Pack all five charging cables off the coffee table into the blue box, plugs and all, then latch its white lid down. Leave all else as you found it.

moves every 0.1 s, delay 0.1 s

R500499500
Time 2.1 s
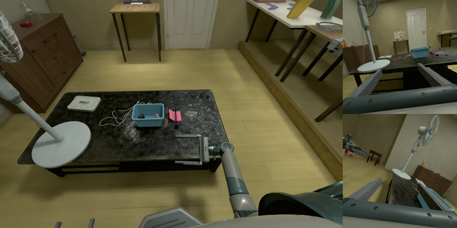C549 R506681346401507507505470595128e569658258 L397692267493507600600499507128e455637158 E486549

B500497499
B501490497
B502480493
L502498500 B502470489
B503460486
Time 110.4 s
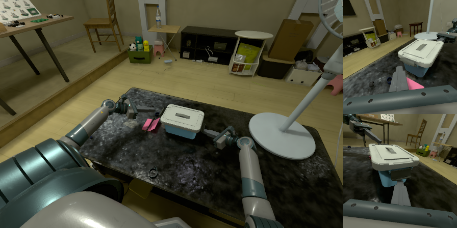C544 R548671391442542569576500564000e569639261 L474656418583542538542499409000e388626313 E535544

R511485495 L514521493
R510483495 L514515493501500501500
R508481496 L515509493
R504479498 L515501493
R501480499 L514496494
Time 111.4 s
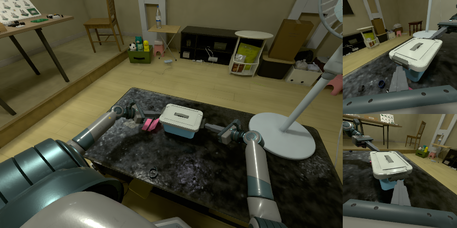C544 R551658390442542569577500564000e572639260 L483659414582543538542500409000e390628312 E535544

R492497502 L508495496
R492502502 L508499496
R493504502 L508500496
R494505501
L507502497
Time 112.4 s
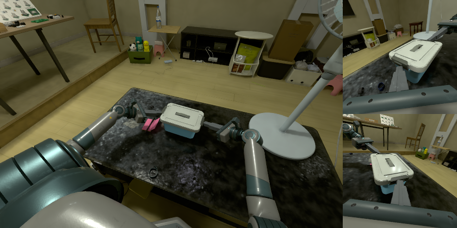C544 R549656391441541570577500564000e571639261 L485657414582542539543501410000e391628312 E535544

R513507493 L487502502
R521502486 L478497502
R523491480499500499527 L471487500500501500527e489493494
R524476472 L465475493
R522467466500500500540 L462467487500500500540
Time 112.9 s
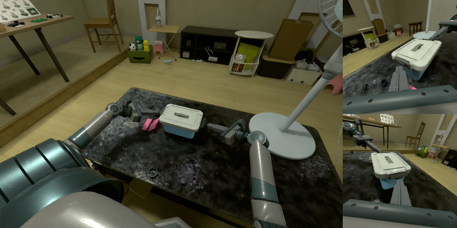C544 R556655385442542569577500564027e575640257 L476655414582542538542500409027e387626310 E535544

R522461462500500500540 L460460484500500500540
R520460461500500500540 L460459483500500500540
R518464465500500500540 L465464484500500500540
R514472471500499500540 L473471487500501500540
R509482482500499501522 L484481492500501499522
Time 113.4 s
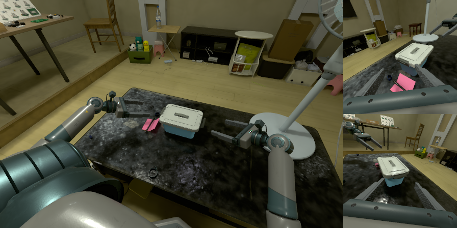C544 R564641371443543570577500564120e582644248 L461641408582543538542500409120e375617303 E535544

L492490496
hold
hold
hold
R497509508501504500468 L508507504500500500468
R493521517501508500460 L516517510500500500460
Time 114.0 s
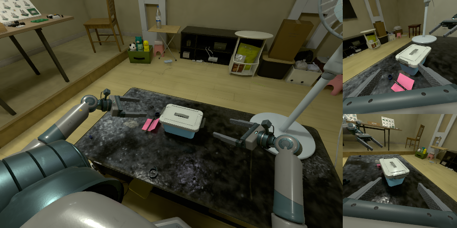C544 R565639369442542569577500564128e583644247 L459638407583542537541500409128e374617303 E535544

R487534526500512500460 L525527516500500500460
R486540531500514500460 L530532519500500500460
R485542533500515500460 L533534519501500501460
R485541532500515499460 L533533518501500501460
R484535527500513499460 L530527512500500501460
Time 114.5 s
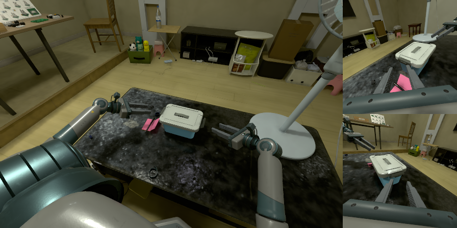C544 R560653380454542578586501551031e569647249 L470650414583542537541500409031e384623310 E535544

R483527520500509499483e476501505 L525520506500500500483
R483517514e490500503 L521512500
R483509509e501499502 L518507496
R484500506e502498503 L516502495
R486496504 L512500495
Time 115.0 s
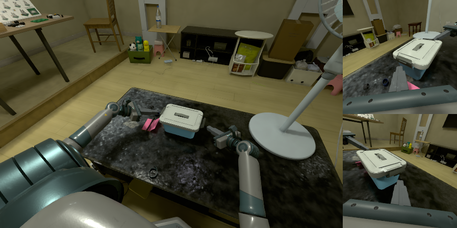C544 R553662388462543582591500542000e564647250 L479658416583542537541500409000e390627313 E535544

R489492503 L508499496
R492489502
R493488502e500498504
R494489501e504498503
R496493501e505498502
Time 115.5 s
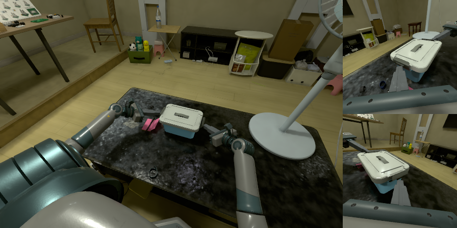C544 R549659389462543582591500542000e563646251 L482658415583542537541500409000e390628313 E535544

Re503499501
hold
hold
R499497500501501501500 L502498498
R497497501 L504498497500499501500
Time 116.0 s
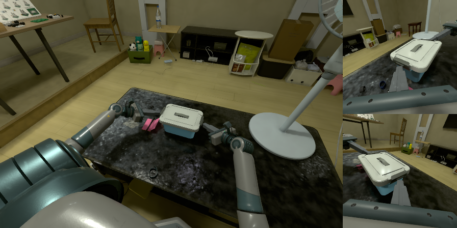C544 R548658390462543582591500542000e564646251 L482658415583542537541500409000e390628313 E535544

R496497501 L507498496
R494498501 L508499496
R494499501
R493498502
R494498501
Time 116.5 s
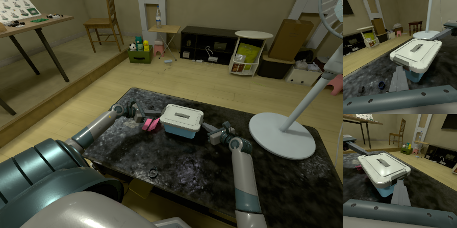C544 R547658390463542583591500541000e562646252 L484658414582543538542500409000e390627313 E535544

hold
hold
R504499497 L495498501500501499500
R512498493500499500500 L487498503
R519495487 L478494503500502499500
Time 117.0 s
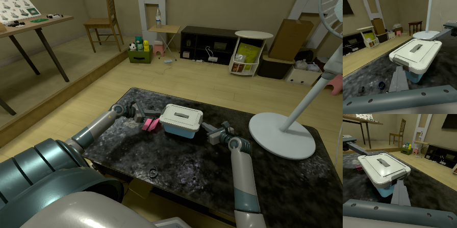C544 R548658390463542583591500541000e562646251 L482658414582542538542500409000e390627312 E535544

R522489481500499500524 L472488501500501500522
R521479474e519505484 L467477494e482489491
R521469467500499500540 L463468488501500500540e475484485
R521461462500499500540 L460462483501500500540e471481481
R520460460500500500540 L459459483500500500540
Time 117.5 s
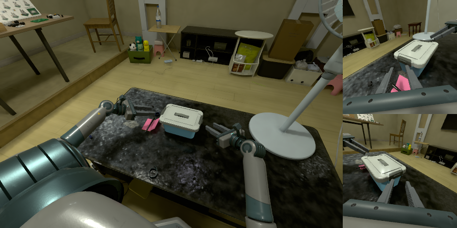C544 R556649379462542582591500542064e570649244 L469649412583542537541500409062e381622308 E535544

R518464464500500500540 L464463484500501500540
R514471471500500500540 L472470487500501499540
R509481482500499500524 L483481491500501499526
R504490491 L491490496500500500500
hold
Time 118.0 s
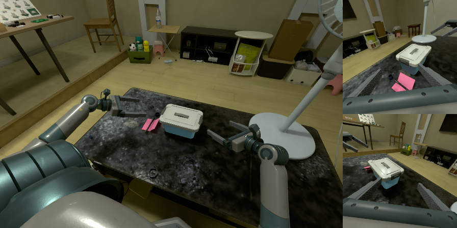C544 R562639369462542582591500542128e575650240 L458639408583542537541500409128e374616303 E535544

hold
hold
hold
hold
hold
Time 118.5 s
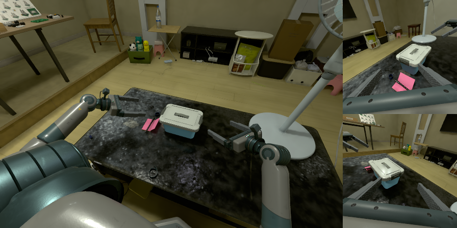C544 R562638369462542582591500542128e575650240 L458638408583542537541500409128e373616303 E535544

hold
hold
hold
hold
hold
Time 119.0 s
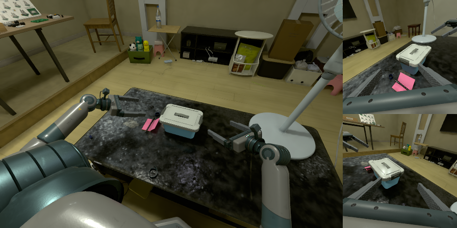C544 R562638369462542582591500542128e575650240 L458638408583542537541500409128e373616303 E535544

done
